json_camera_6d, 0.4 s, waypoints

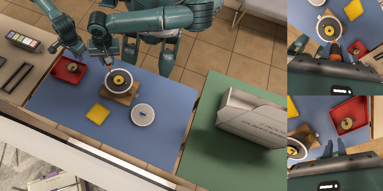R -310 -183 865, -6 38 92, -85 -50 15, 17. L -150 -140 756, -5 39 92, -99 7 -8, 29. Base. Camera 903, 5 -38 -92
{"right": {"position": [-0.310, -0.183, 0.865], "rotation": [-0.524, 0.776, -0.351, -0.850, -0.504, 0.155], "gripper": 0.017}, "left": {"position": [-0.150, -0.140, 0.756], "rotation": [0.099, 0.917, -0.387, -0.994, 0.073, -0.082], "gripper": 0.029}, "base": [0.000, 0.000, 0.000]}

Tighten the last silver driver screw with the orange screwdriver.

{"right": {"position": [-0.310, -0.183, 0.865], "rotation": [-0.524, 0.776, -0.350, -0.850, -0.504, 0.155], "gripper": 0.017}, "left": {"position": [-0.154, -0.143, 0.765], "rotation": [-0.771, 0.571, -0.282, -0.634, -0.725, 0.269], "gripper": 0.000}, "base": [0.000, 0.000, 0.000]}
